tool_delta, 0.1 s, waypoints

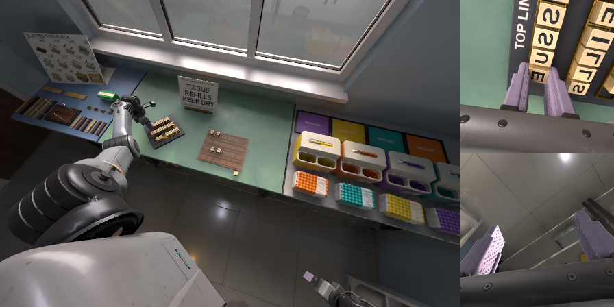R 346 766 -236, 0 100 0, -71 0 71, 94. L -506 815 554, 0 100 0, 54 0 -84, 23. Base. Head 45 66. Camera 1653, 0 91 41, 100 0 0

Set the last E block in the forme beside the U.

R500500500 L500500503500501501477 B500500500 E495501
